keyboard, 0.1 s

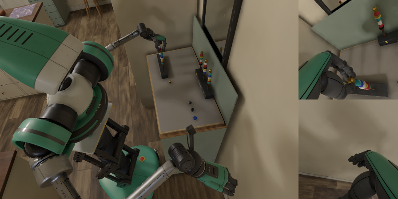R 118 707 182, 0 100 0, 97 0 -23, 96, tips 15 -12 123, 21 106 124, 4 106 125, -13 107 122, -28 104 102. L -35 813 1049, 0 100 0, -83 0 -55, 8, tips 14 -32 124, 25 -54 126, 6 -56 125, -10 -42 56, -22 -42 51. Base. Camera 1865, -11 78 61, 99 14 0

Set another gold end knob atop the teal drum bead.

L> f1 x8
